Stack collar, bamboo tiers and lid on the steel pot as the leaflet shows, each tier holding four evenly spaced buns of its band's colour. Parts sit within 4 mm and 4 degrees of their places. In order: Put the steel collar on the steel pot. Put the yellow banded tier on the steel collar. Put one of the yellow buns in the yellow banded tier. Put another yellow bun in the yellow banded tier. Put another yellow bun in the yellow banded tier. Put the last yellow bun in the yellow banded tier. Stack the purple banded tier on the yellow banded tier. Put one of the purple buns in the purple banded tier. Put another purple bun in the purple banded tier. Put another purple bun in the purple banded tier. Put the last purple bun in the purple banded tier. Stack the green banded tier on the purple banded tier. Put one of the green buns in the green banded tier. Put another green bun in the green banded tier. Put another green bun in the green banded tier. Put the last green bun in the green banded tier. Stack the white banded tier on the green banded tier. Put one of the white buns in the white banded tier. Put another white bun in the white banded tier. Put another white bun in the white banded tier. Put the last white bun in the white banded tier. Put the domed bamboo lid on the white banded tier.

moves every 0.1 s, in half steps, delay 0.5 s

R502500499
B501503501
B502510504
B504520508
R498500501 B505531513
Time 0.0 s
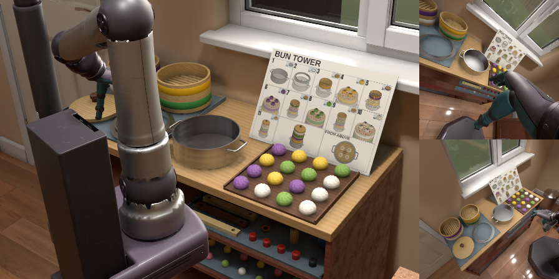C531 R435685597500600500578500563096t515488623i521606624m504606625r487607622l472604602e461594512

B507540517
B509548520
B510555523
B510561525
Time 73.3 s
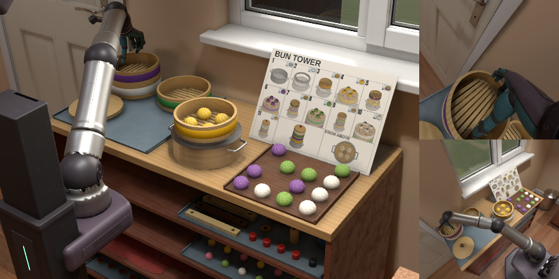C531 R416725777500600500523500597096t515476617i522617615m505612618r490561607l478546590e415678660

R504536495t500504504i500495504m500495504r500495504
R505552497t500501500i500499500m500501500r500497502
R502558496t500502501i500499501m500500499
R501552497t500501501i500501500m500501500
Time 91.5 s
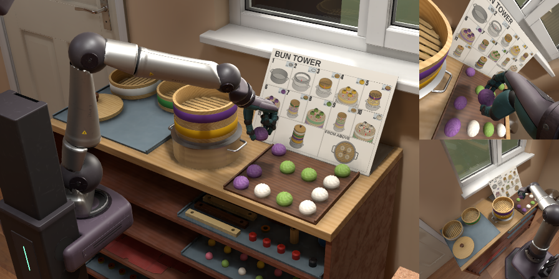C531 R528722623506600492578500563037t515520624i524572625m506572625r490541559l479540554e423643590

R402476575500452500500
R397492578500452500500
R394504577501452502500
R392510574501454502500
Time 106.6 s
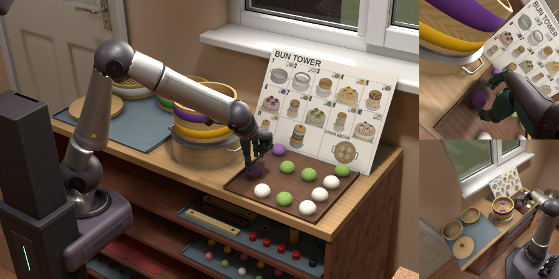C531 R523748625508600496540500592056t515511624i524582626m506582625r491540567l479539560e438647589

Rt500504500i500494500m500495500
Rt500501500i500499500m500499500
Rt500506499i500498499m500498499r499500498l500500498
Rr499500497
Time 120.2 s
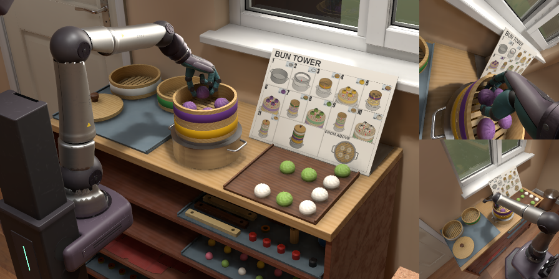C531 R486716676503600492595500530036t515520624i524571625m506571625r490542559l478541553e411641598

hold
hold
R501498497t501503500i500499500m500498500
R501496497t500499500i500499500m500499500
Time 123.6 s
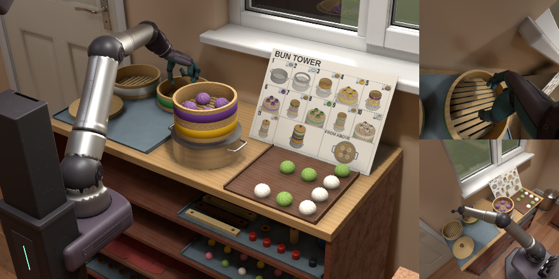C531 R466739747501600499596500529060t515509624i524584625m506584625r490540566l479539559e421669652

Rt499466492i498536488m499529493r497522541l499506529
Rt500465486i497534485m498537487r495563545l494539545
Rt500474484m498531485r496582524l490580523
Rt499487489i499511492r500563501l490576498
Rt500495495i500505496l496548479
Rt501498497r502514493l500516486
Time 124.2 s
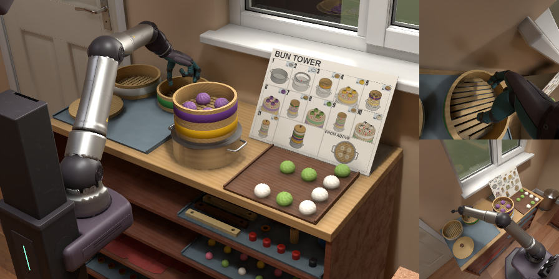C531 R466739747501600500596500529084t515497624i524599623m506594624r490540575l479538563e420669652

R501500497t501503503i500495504m500495504r501502501l503501499
R501512497r500499502l502497503
R501528497501500502500i500495504m500495504
R501546497t500502501i500499500m501500500e509510508
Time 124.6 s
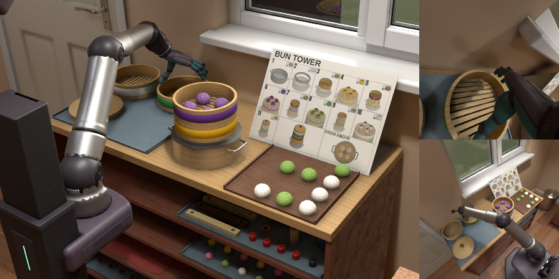C531 R466739747501600500596500529096t514465608i521628609m504629609r486621610l469615593e420669652

R501558497t500504502i500499501m500499500e509514511
R501554497t500502501i500501500m500501500e506514510
R499544498t500502501i500499501m500499501
R499524498t500501501i500498501m500499501
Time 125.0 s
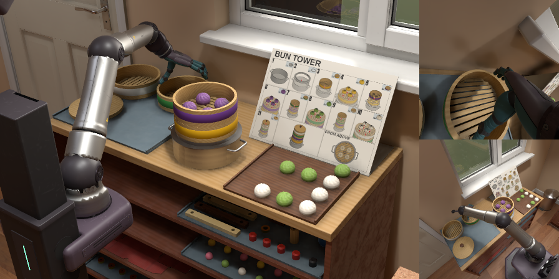C531 R466740747500600500596500529096t515467610i521625611m504626612r488625609l471620589e420669652

Rt500499500i500499501m499500500
Rt500501501i500498501m500499500
Rt500502501i500498501
Rt500499500i500501500m500499501
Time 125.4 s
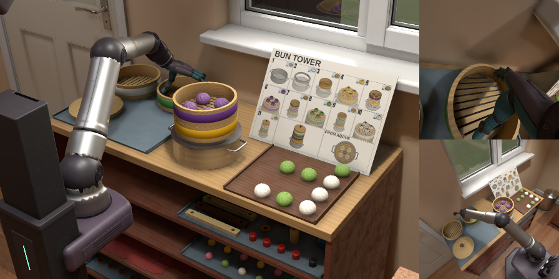C531 R466749747500600500596500529096t515470612i521624612m504625612r487624610l471620589e422671653

hold
Rt500498499
hold
R501496497
hold
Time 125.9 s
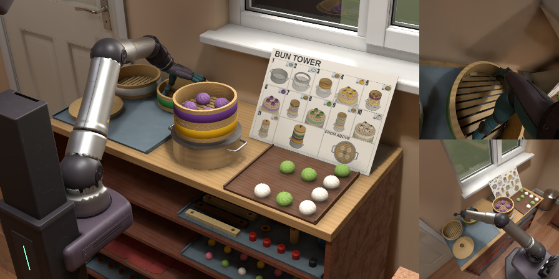C531 R466751747500600500596500529096t515472613i521621613m504624613r487624610l471620589e422672654

hold
R501496497t500494494i500506494m500507494r500507495l498505494
hold
R501496497l499504496
Rt500495495m500505496r500502498
Rt500494494m500506496r500502498
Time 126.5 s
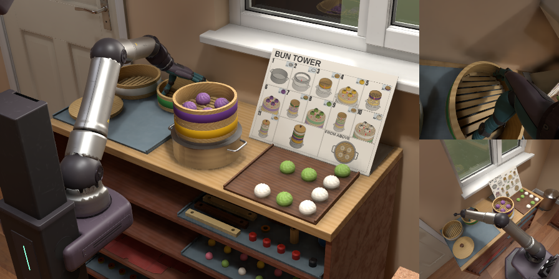C531 R466751747500600500596500529096t515470612i521624613m504624614r487624610l471620589e422672654

Rt501493494r500502498
Rt501492493m500507496r500502498
R501496497t501491493m500508496r500502498
R501490497t501490492
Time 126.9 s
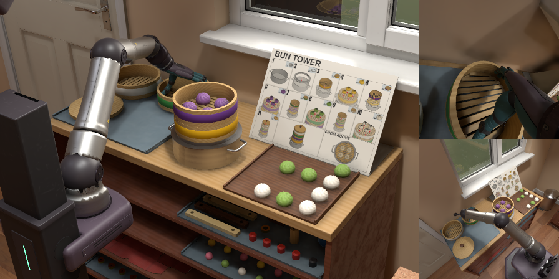C531 R466751747500600500596500529096t515468610i521629607m504626610r488630606l469625584e422672654

R501484497t502489492m499509495r499503498
R501470497t502488491r499503498
R500456496t502488490m499510494
R503434482t502487488r499504497
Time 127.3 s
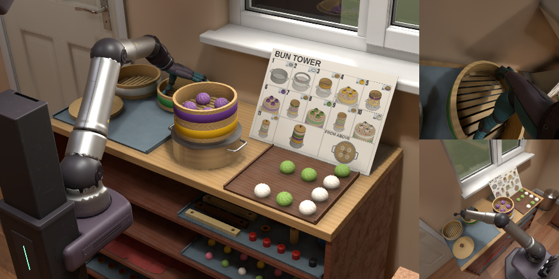C531 R466751747500600500596500529096t514468609i521630607m504627610r488630605l469625584e422672654

R507414468t502486487m499511493
R513396451t502485486
R516386440t502484486m499512492
R518380432t503484485r499505497
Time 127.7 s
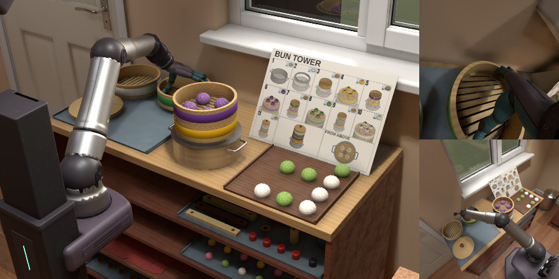C531 R466749747500600500596500529096t514468610i521630607m504627610r488630605l469625584e422671653

R518378427t503483484m499513491
R519380420t503482483
R522384414m499514491r499506496
R523390408t503481481m499514490
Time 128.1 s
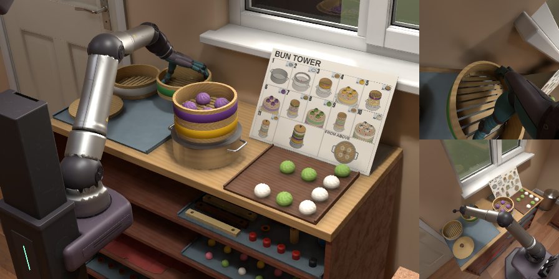C531 R467737743500600500596500529096t515468610i521630607m504627610r488629605l469625584e421665648

R525398400m499515490
R528414392t503480480m499515489
R531434381t503479479r499507495
R533458373t504479479m498516488
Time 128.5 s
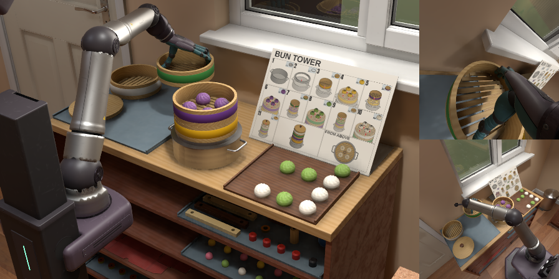C531 R470717732500600500596500529096t515468609i521630607m504627610r488629605l469625584e420655635

R536476366m498517488
R537492363t505478478r499508494
R536500362m498517487
R534508367t505478477m498518487
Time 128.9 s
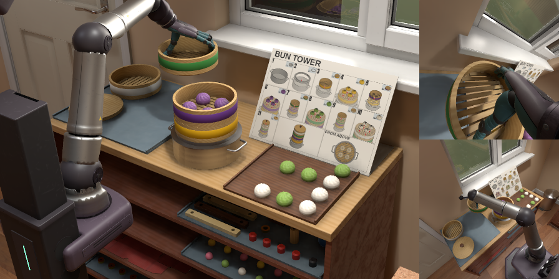C531 R474699716500600500596500529096t514468609i521629607m504627610r488629605l469625584e418648621

R531510374t505477477
R528510389t505477476m498519486
R523508408r499509493
R516506440t506476476m498519485
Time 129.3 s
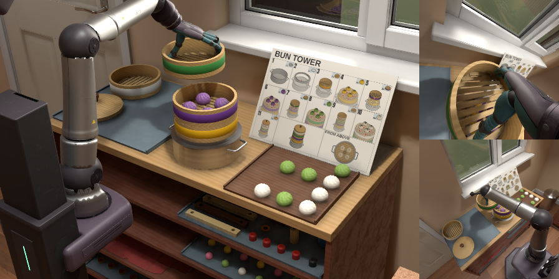C531 R480694694500600500596500529096t514468609i521629607m504628610r488629605l469625584e413642604

Rm498520485r498509493
hold
Rt506476475m498520484r498510493
hold
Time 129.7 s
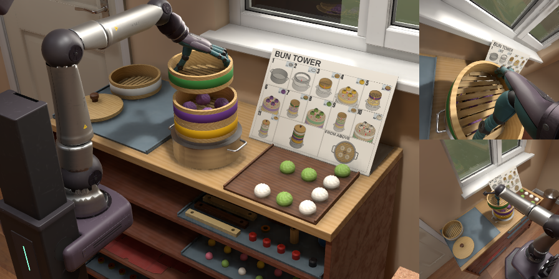C531 R486696673500600500596500529096t515468610i521629607m504628610r488629605l469625584e406641591

Rt506476474m498520484
Rm498520484r498510492
R499502498
R499516498499500498500m498520483
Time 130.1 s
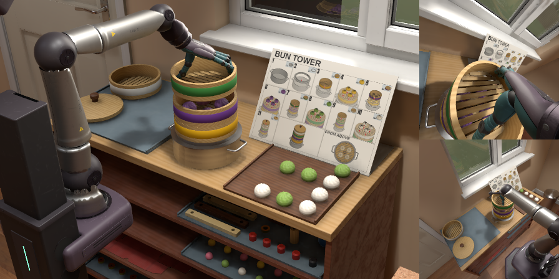C531 R488697665500600500596500529096t515469610i521630607m504628610r488630605l469625584e404641588

R498530497496502498500m498521483
R498538497t506475473
R499538498r498510491
R499530498m497521483
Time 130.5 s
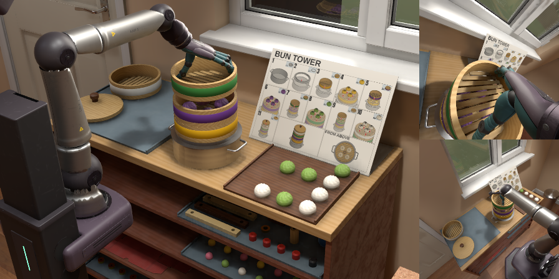C531 R488697665500600500596500529096t515469610i521630607m504629610r488630605l469625584e404641588

R499520498
Rm497521482r498510492
Rt507475472
hold
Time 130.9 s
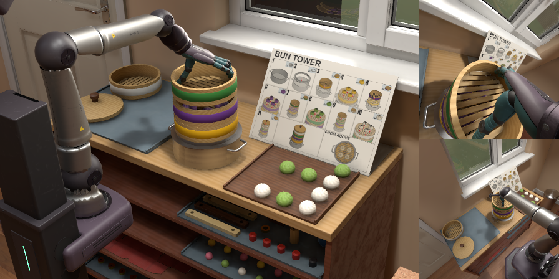C531 R487702665501600498596500528096t515469611i521630607m504629609r488630605l469625584e404641588

R501500497m498522482r498511492
Rt508475472
hold
hold
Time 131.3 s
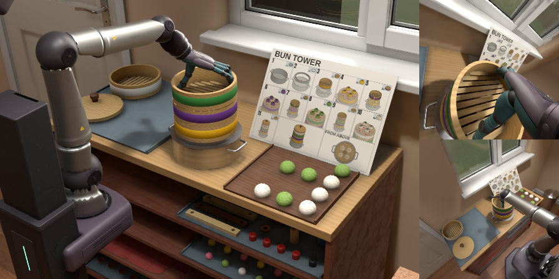C531 R487706665501600498596500528096t515469610i521630607m504629609r487630604l469625584e404641589

hold
R499500498m498522481
Rt509474471r498511491
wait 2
Rt500495496m500501499r500501500
Rt501497499i501496505m500499501r500497502
Rt501504504i502490510m501493506r499473510l501489511
Rt495513510i502481514m501488510r500428498l504452522
Rt501517511i502482512m502485512r502418470l508422501
Rt503514508i501489507m501486510r503442452l508430468
Rt503508504i500492504m501489506l506463456
Ri500495502l502492472
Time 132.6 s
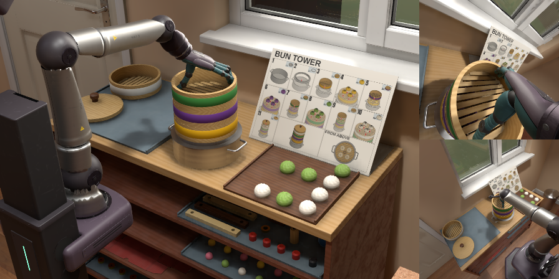C531 R487706665500600498596500528096t515469610i521629608m504627610r488630605l469625584e405641589

Ri500498501
R501498497t499508501i500492501m500491500r500500499l501500497
R501488497t499516501i500488501m500488500
R506474494t500515501i500488500m500488500
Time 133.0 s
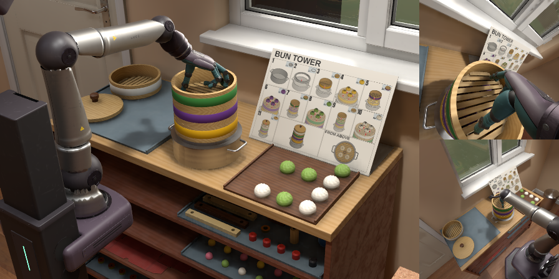C531 R487706665501600498596500528096t515484621i524611622m506613622r489544583l477547589e404641589

R522456483t500513500m500488500l500500499
R543442471500502500500t500506500i500492499m500489500
R565434456497504499500t500508500i500498500m500497500r500500499
R580438447t500503500i500498500m500499500
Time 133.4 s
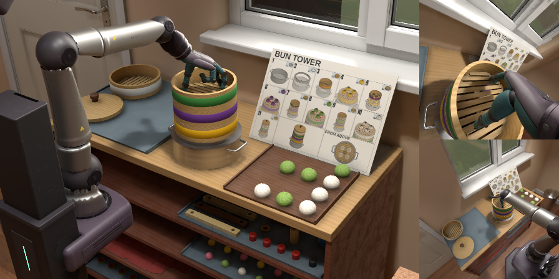C531 R487706665501600498596500528096t515489623i524604625m506605625r490540567l479539561e404641589

R594452439497504499500t500506500i500497500m500497500
R601472435497504499500t501515499i500491500m500491499r500501498l500500498
R605498435497506499500t500501500i500499500m500499500r500500501l501500500
R607522434t500495500i500499500m500501500r500500501l500500501
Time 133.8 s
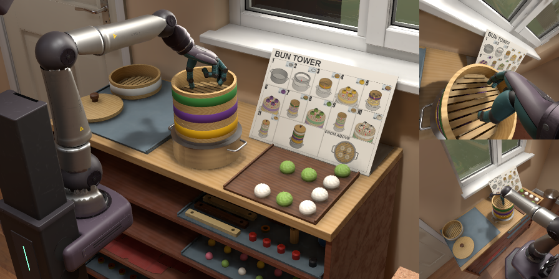C531 R490700663501600498596500527068t515507624i523590625m506588625r490540566l479539560e404641588

R605548437499506498500i500502500
R602566441499506498500t500495500
R595584445497506499500
R591596450496506498500
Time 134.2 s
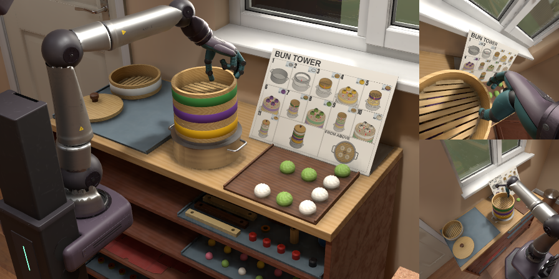C531 R505691654501600497597500525055t515515624i523585625m506584625r490540565l479539559e408641592

R583604452
R578610455499506498500
R571614459499506498500e575528519
R564618463497506499500
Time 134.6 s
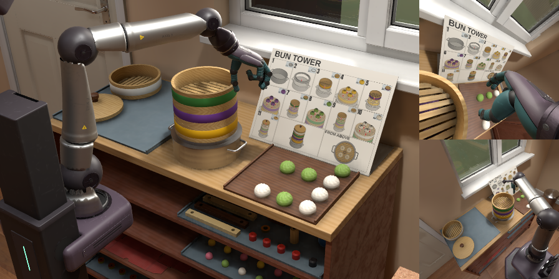C531 R521696644501600496597500523059t515511624i523584625m506585625r490540566l478539560e417642599

R548618470
R533614477498502497500
R516602484498502497500
R506584490
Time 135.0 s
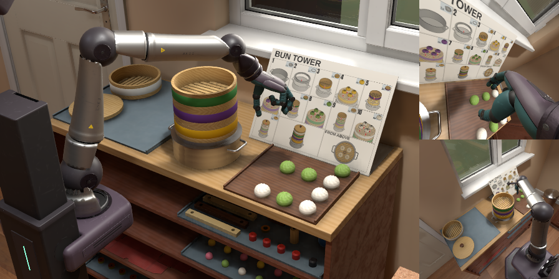C531 R538715635501600494598500519060t515510624i523585625m506585625r490540566l478539560e428645604

R500550496
hold
R497504499
hold
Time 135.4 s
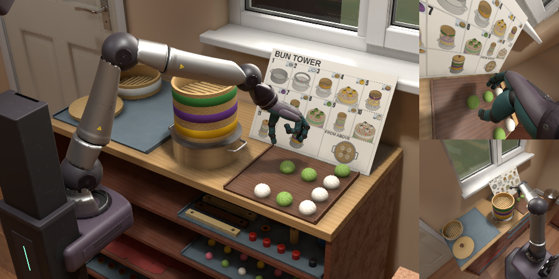C531 R548735630501600492599500517060t515510624i523585625m506585625r490540566l478539560e440650607

hold
hold
R499498498
hold
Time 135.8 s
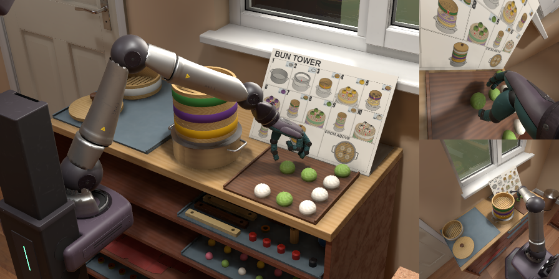C531 R549746629502600492599499516060t515510624i523585625m506585625r490540566l478539560e444653609

hold
R497498499
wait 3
R496528498t500506500i500495500m500495500
R496554498498500501500
R496562498i500495500m500495500
R497546499t500504500i500495500m500495500
R498524497t500504500i500495500m500495500
Ri500495500m500495500
Rt500504500i500495500m500495500
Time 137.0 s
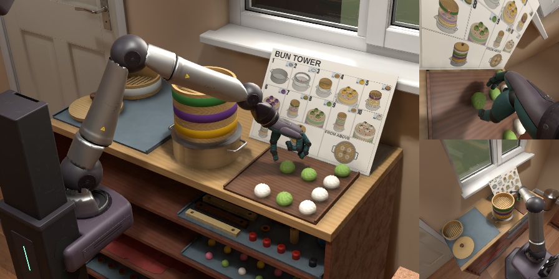C531 R548746629502600492599499516058t515511624i523584625m506584625r490540566l478539560e444653610

Rt500499500i500495500m500495500
Rt500501500i500499500m501500500
Rt500506499i500499499m500499499r500500498l501500498
Rr500500497
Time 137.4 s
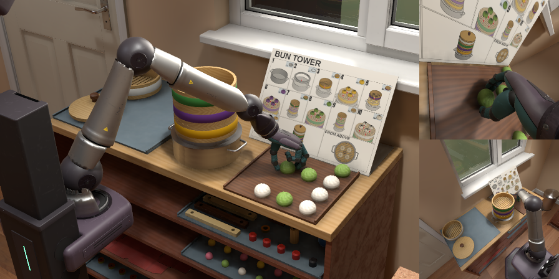C531 R548755629501600491599500516045t515517624i523577625m506577625r490540566l478539560e448655612

R497496499t500507499i500498500m499498500l501500497
R498482501i500497500r500500497
R498464501m500497500r500500497l500500498
R504430507500502500500i499496499m500497499r500500497l500500498
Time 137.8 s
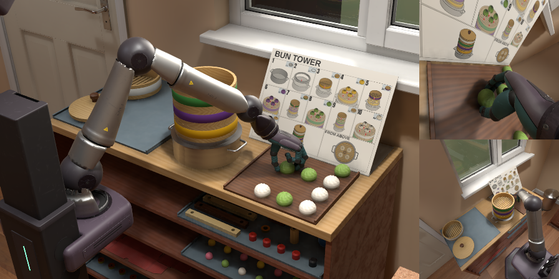C531 R548756628501600491599500516042t515517624i524573626m507573625r490540566l478539560e448656612

R506402515r500501498l500500498
R502378527500504500500
R490368536t501506500i500497500r500501499l500501499
R474366543
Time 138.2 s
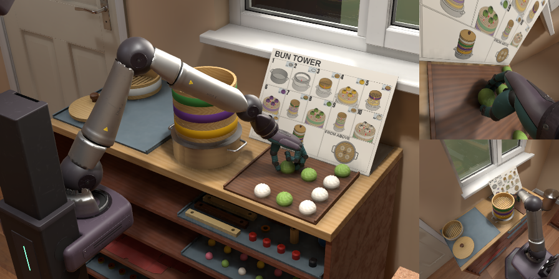C531 R548755628501600491599500516039t515519624i524574625m506573625r490540563l479539557e447655612

R457370546
R443378549
R433382552
R427388554
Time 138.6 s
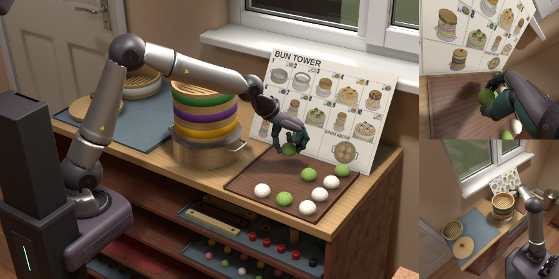C531 R549738631501600491599500515038t515519624i523573625m506572625r490541560l479539555e443652611

R421392555t500506499i499495500m500496500r500501499l500500499
R415400556500498500500
R408410560
R399426565
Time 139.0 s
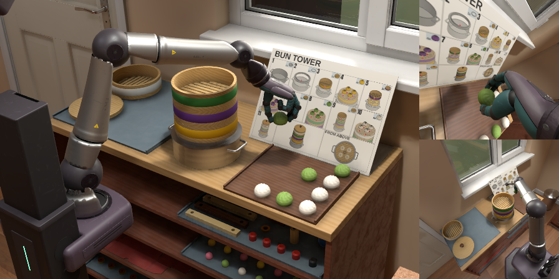C531 R542717640501600491599500514037t515520625i524573625m506572625r490541560l478540554e433648609

R390446570
R384468571501498502500
R380488572
R379502570
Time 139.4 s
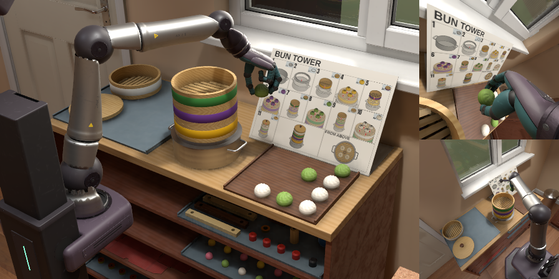C531 R528699649502600491599500515036t515520625i523572626m506571625r490542559l478540553e423645607

R384510567
R398514559
R419514547
R449510527
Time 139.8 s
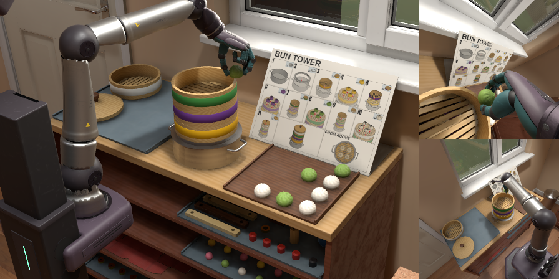C531 R510690661502600491599500515036t515520625i523572626m506571625r490542559l478540553e415642603

R475504512
hold
hold
hold
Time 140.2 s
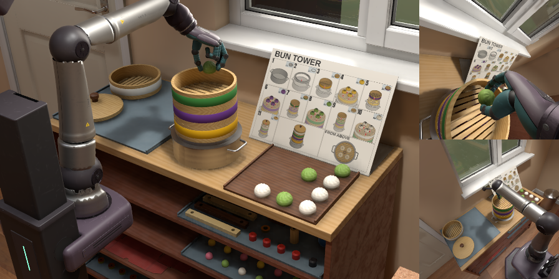C531 R491692673502600491599500516035t515521625i523571626m506571625r490542559l478540553e410642599

hold
hold
hold
R502498496
hold
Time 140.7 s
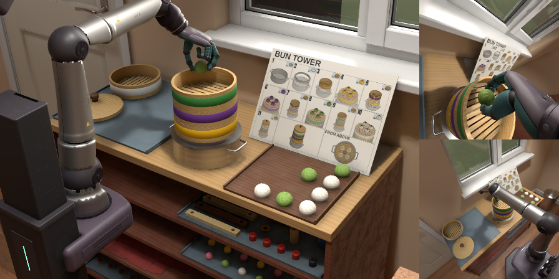C531 R486693676501600491599500516035t515521625i523571626m506571625r490542559l478540553e409642599

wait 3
R499524498
R500550500
R500568500
R499566498
R499550498
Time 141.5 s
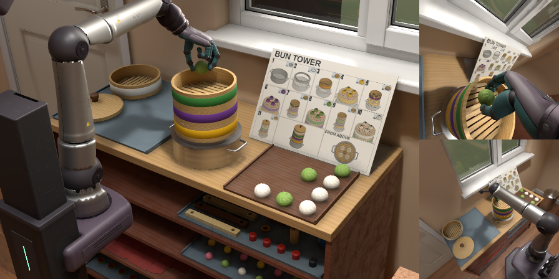C531 R487693675501600491599500516035t515521625i523571626m506571625r490542559l478540553e409642599

R498534497
R501518497
hold
hold
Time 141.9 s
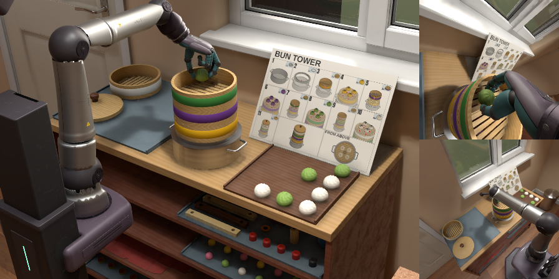C531 R487699676501600491599500516035t515521625i523571626m506571625r490542559l478540553e409642600

hold
R501498497t500503500i500499500m500499500
Rt500499500i500500501m500499500
R499494498t500498500i500502500m500502500
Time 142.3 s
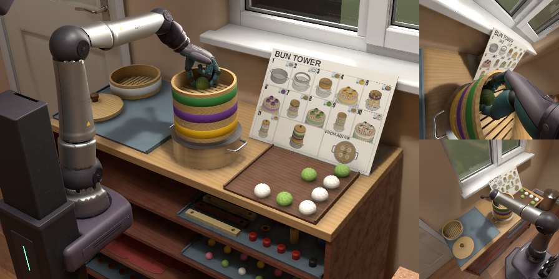C531 R486707676501600491599500516035t515521625i523571626m506571625r490542559l478540553e410642600

R499490498t500496500i500504500m500505500
R499476498t500490500i500511499m500512500r500500502l500500502
R503462494t500490500i500512499m500512500l500500503
R517448477t500493500l500500503
R535442457i500503500r500500502
R559444438l500500502
R578450427500498500500r500500502
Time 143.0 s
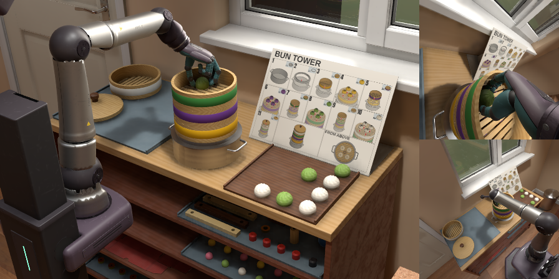C531 R486706676501600491599500516042t515517625i523574626m506574625r490542559l478540553e410642600

R594462423r500500502
R603472418t500501500l501500501
R609486416r500500502
R611500416
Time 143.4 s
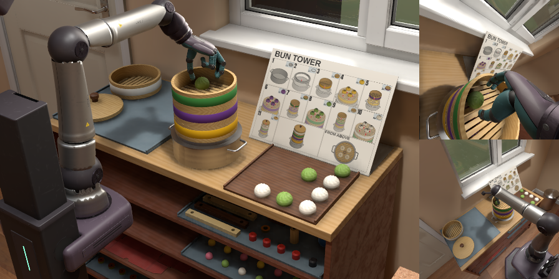C531 R490698672501600491599500516061t515509625i523585625m506584625r490542562l478540556e409641599

R608524419r500499501l500499501
R603544422501500497500
R597566428r500499501
R592580431
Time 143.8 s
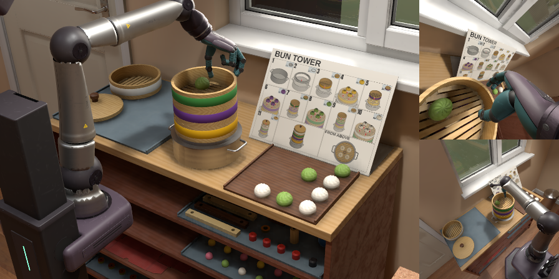C531 R506691659501600491599501517060t515509625i523584626m506585625r490542564l478540558e410642598

R587592434
R581600437
R579602441
R577604442
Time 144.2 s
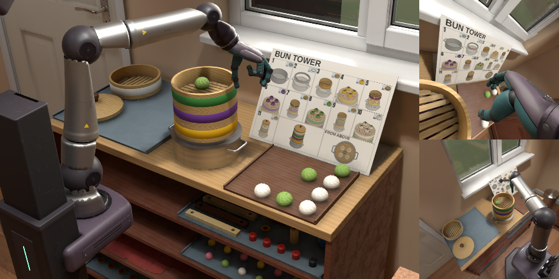C531 R524696646501600491599500517060t515509625i523584626m506585625r490541565l478539559e417643602

R575606443
R574608444
R570604446
R566598450
